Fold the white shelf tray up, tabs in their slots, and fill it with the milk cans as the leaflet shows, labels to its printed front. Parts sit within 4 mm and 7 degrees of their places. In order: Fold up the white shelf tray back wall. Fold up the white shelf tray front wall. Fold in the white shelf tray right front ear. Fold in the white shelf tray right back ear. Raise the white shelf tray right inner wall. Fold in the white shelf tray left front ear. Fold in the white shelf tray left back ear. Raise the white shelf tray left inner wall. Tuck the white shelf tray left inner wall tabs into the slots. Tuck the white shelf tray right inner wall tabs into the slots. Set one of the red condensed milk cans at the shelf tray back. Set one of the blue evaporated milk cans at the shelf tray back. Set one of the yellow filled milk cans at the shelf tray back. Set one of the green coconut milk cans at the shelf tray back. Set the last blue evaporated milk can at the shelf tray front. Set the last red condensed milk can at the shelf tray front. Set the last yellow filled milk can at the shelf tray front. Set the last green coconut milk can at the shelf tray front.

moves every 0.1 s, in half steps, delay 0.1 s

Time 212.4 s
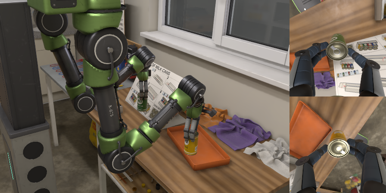C525 R548662516500600500459500409046t500469645i512531646m488533646e475650465 L497661611500600500486500599046t500532645i512469647m488468647e430647563

B492552500
B491557501
B490560501
B490564500
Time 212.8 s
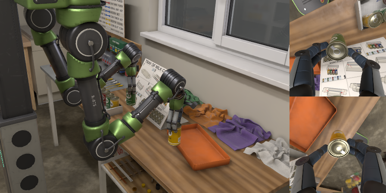C525 R531662534500600500459500409046t500469645i512531646m488533646e459650483 L480661629500600500486500599046t500532645i512469647m488468647e413647581

B490567500
B490569501
B489569501
B489570501
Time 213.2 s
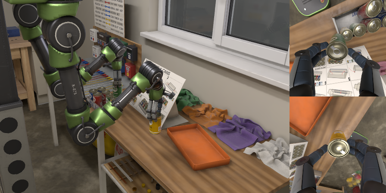C525 R511661557500600500459500409046t500469645i512531646m488533646e438650505 L460662652500600500486500599046t500532645i512469647m488468647e393647603

B489570500
B489569500
B489567501
B490565501
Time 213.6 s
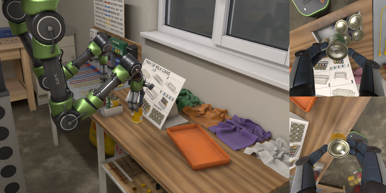C525 R490661579500600499459500409046t500469645i512531646m488533646e418650528 L439661674500600500486500599046t500532645i512469647m488468647e372647626

B491562501
B491558500
B491553500
B492548500
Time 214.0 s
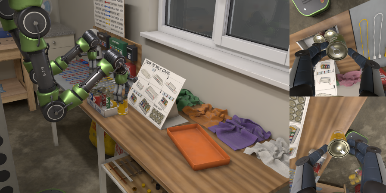C525 R472661599500600499459499409046t500469645i512531646m488533646e400650547 L421662694500600500486500599046t500532645i512469647m488468647e354647645

B493542501
B495536501
B496530500
B496523500
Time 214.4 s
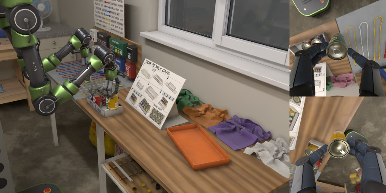C525 R461661611500600499459500409046t500469645i512531646m488533646e389650559 L409662706501600500485500599046t500532645i512469647m488468647e343647657

B497516500
B499508500
hold
hold
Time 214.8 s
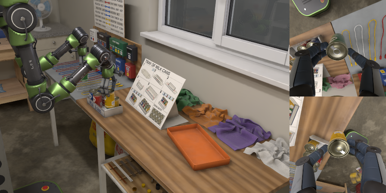C525 R458661615500600499459500409046t500469645i512531646m488533646e386650563 L406661709501600500485500599046t500532645i512469647m488468647e340647660

hold
hold
hold
Lt500484497i500515496m500516496
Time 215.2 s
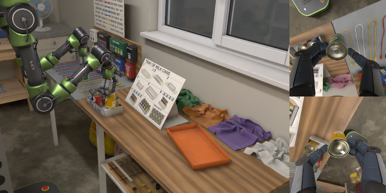C525 R458661614500600500459500409046t500469645i512531646m488533646e386650563 L407661709500600500485500599046t500532645i512469647m488468647e340647660

hold
hold
hold
L518498471500506500500
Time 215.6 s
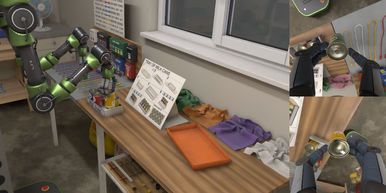C525 R458661614500600500459500409046t500469645i512531646m488533646e386650563 L407661709500600500485500599046t500532645i512469646m488469647e340647660

L535500440500512500500
L558500406500520500500
L573502384500524500500
L584502369500526500500
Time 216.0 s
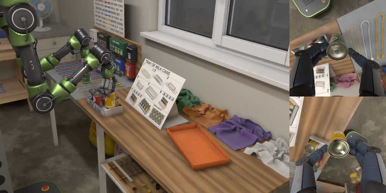C525 R458661614500600499459500409046t500469645i512531646m488533646e386650563 L415662697500600500494500600046t500533645i512470646m488469647e342647657

L587504362500526500500
L588502360500526500500
L586502360498524500500
L584502367498522499500
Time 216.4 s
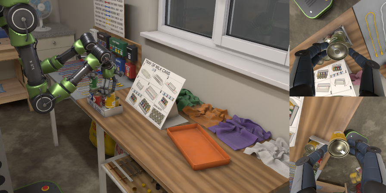C525 R458661614500600499459500409046t500469645i512531646m488533646e386650563 L430663674499600501509499600046t500533645i512470646m488469647e350644651

L574502378498518499500
L561502399498514499500
L548500423500512498500
L528498452
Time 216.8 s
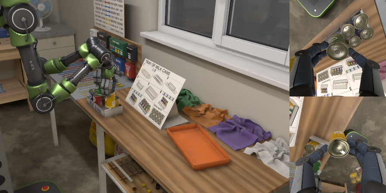C525 R458662614500600500459500409046t500469645i512531646m488533646e386650563 L441664656500600501518500598046t500533645i512470646m488469647e358641646

hold
hold
hold
L498498500
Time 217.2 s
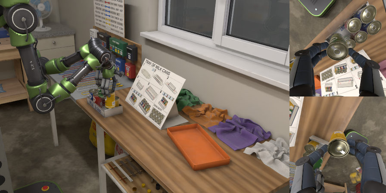C525 R458661614500600500459500409046t500469645i512531646m488533646e386650563 L443664653500600501520499598046t500533645i512470646m488469647e360640645

hold
L498506500
L499520502
L499540504
L501554506
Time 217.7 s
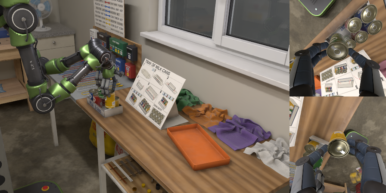C525 R458662614500600500459500409046t500469645i512531646m488533646e386650563 L443666653500600500520500598046t500533645i512470646m488469647e359640645

L501564506
L503570505
L497562507
L488544509
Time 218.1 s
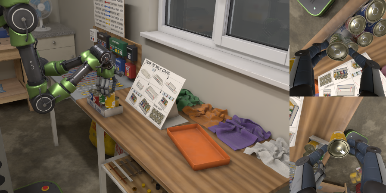C525 R458661614500600500459500409046t500469645i512531646m488533646e386650563 L444677654500600500520500598046t500533645i512470646m488469647e357642645

L478526513
L477514518
L479512517
L483514516
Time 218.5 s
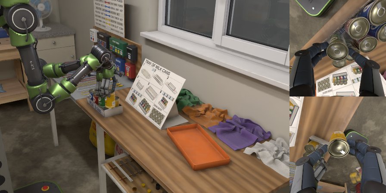C525 R458661614500600500459500409046t500469645i512531646m488533646e386650563 L441682656500600500520500598046t500533645i512470646m488469647e353643646

L489520513
L494530510
L497534507
L499530504
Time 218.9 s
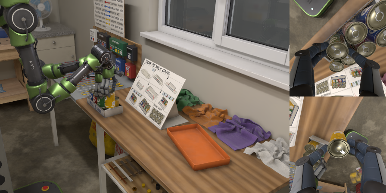C525 R458662614500600500459500409046t500469645i512531646m488533646e386650563 L440686658500600500520500598046t500533645i512470646m488469647e351644647

L499520502
hold
hold
hold
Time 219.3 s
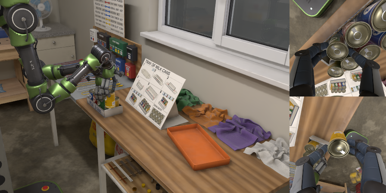C525 R458661614500600500459500409046t500469645i512531646m488533646e386650563 L440690658500600500520500598046t500533645i512470646m488469646e351644647

L498500500t500486497i500510498m500511498
Lt500495499i500503499m500504499
Lt500501500i500499500m500499500
Lt500502500i500498500m500498500
L498500499t500503500i500497500m500497500
Lt500503500i500497500m500497500
Lt500503500
Li500498500m500498500
L496494501t500501500
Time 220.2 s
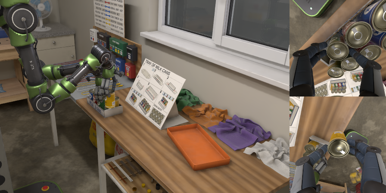C525 R458662614500600500459500409046t500469645i512531646m488533646e386650563 L440690658500600500520500598055t500537645i512465646m488465646e351644647

L496474501
R495498505 L493450504i500499500m500499500
R488500527500494500500 L475430514500498500500
R480502556500486500500 L449422528500496500500
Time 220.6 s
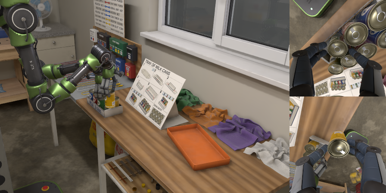C525 R458662615500600500460500408046t500469645i512531646m488533646e386650563 L439683659500600500520499598056t500538645i512464646m488464646e351644647

R469504587500478500500 L412430552501492498500
R462504608500476500500 L381444569501488496500
R459504614502476500500 L361456582503484495500
R460506608502478500500 L353462584503480495500
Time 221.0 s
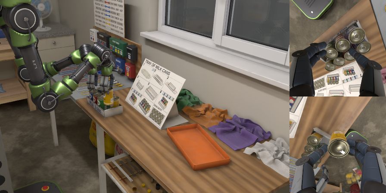C525 R453663631500600499472499404046t500469645i512531646m488533646e389650567 L423673669503600501514498599056t500538645i512464646m488464646e338648650

R466504592502480500500 L351464584503476495500
R473504570500484500500 L353464584503474495500
R483500543 L361466580503472497500
L373468573501472498500
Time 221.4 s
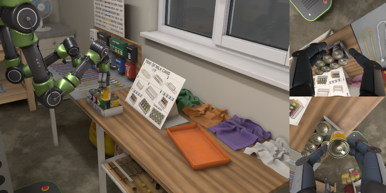C525 R448664644500600499481499402046t500469645i512531646m488533646e392649573 L399667683506600503500497600056t500538645i512464646m488464646e320651650

R497498507 L395474560501474498500
L418480546501478498500
L449488526502486500500
R500498498502500500500 L474492512
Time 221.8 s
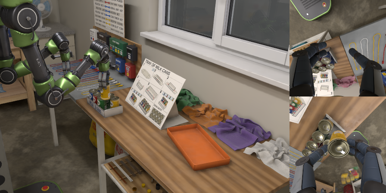C525 R448664645500600499481500402046t500469645i512531646m488533646e392648573 L384664692507600504487497599056t500538645i512464646m488464646e311651648

hold
L496498501
hold
hold
hold
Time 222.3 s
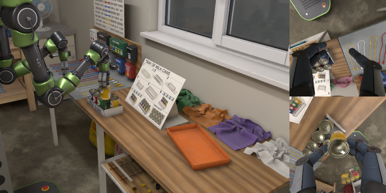C525 R448664645500600500482500402046t500469645i512531646m488533646e392649573 L383663693507600504486497599056t500538645i512464646m488464646e311651648

R498514499
R496532499500498500500
R496542499
R498542500
R499538504500500500500
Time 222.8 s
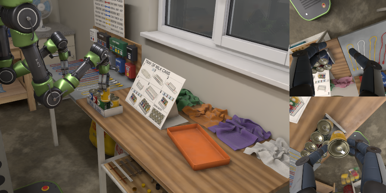C525 R448669645500600500482500402046t500469645i512531646m488533646e390649571 L383663693507600504486497599056t500538645i512464646m488464646e311651648

R500532508
R500526510
R500520510
R500514508
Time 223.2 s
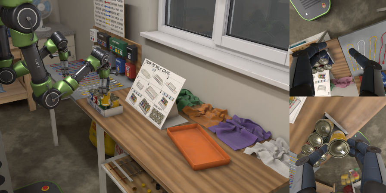C525 R448675647500600500482500402046t500469645i512531646m488533646e389649571 L383663693507600504486497599056t500538645i512464646m488464646e311651648

R499508504
R498504500
Rt500515497m500484496
hold
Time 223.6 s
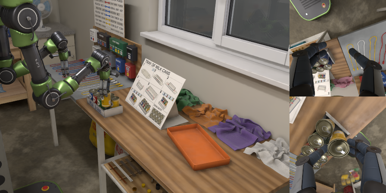C525 R448677648500600500482500402046t500469645i512531646m488533646e389649571 L383663693507600504486497599056t500538645i512464646m488464646e311651648

hold
R500500498
R500504498500502500500
R500514498
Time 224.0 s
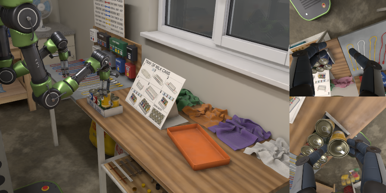C525 R448677648500600500482500402046t500468645i512531646m488532646e389649570 L383663693507600504486497599056t500538645i512464646m488464646e311651648

R499524496
R499528496
R499526496
R497528497
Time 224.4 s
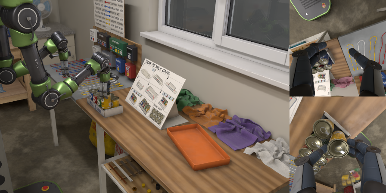C525 R449681647500600500481500402046t500468645i512530646m488532646e388649569 L383663693507600504486497599056t500538645i512464646m488464646e311651648

R497530497
R497534497
R498534499
R500528498
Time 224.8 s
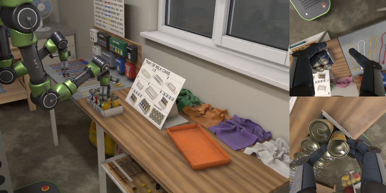C525 R448686647500600500481500402046t500468645i512530646m488532646e387650568 L383663693507600504486497599056t500538645i512464646m488464646e311651648

R500518500
R500510498
R498504499
hold
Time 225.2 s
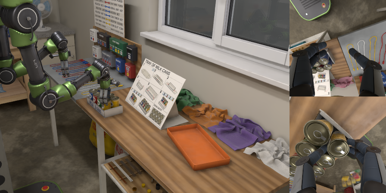C525 R449690647500600500481500402046t500468645i512530646m488532646e387650568 L383663693507600504486497599056t500538645i512464646m488464646e311651648

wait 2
Rt500508499i500494499m500493499
Rt500499500i500499500m500499500
Rt500498500i500502500m500501500
Rt500497500i500503500m500503500
Rt500498500i500503500m500503500
Rt500498500
Ri500502500
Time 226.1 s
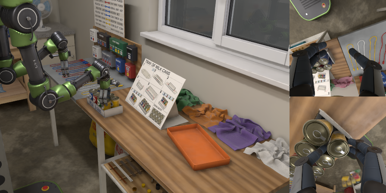C525 R448690647500600500481500402054t500464645i512534646m488535646e387650568 L383663693507600504486497599056t500538645i512464646m488464646e311651648

Ri500502500
R500486498t500499500
R500464498
R495434497
R486406491
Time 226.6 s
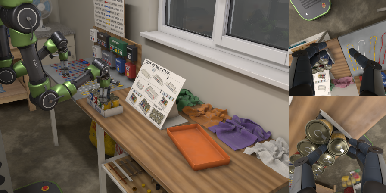C525 R448685647500600500481500402055t500463645i512535646m488536646e387650568 L383663693507600504486497599056t500538645i512464646m488464646e311651648

R473388482
R459382473
R453392468
R456410471
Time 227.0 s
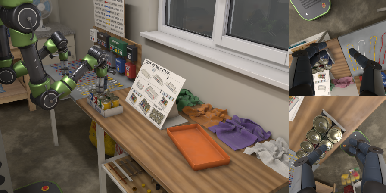C525 R443667643501600500481500402055t500463645i512535646m488536646e387650569 L383663693507600504486497599056t500538645i512464646m488464646e311651648

R468436479
R481464488
hold
hold
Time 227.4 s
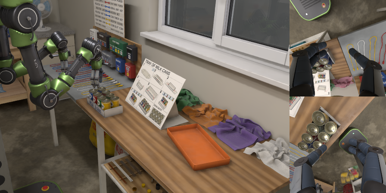C525 R439659641500600500481500402055t500463645i512535646m488536646e387650569 L383663693507600504486497599056t500538645i512464646m488464646e311651648

hold
hold
hold
hold
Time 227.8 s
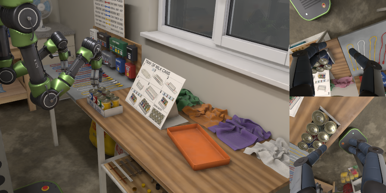C525 R439659641500600500481500402055t500463645i512535646m488536646e387650569 L383663693507600504486497599056t500538645i512464646m488464646e311651648

hold
hold
hold
hold
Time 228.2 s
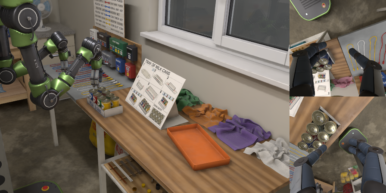C525 R439659641500600500481500402055t500463645i512535646m488536646e387650569 L383663693507600504486497599056t500538645i512464646m488464646e311651648

done
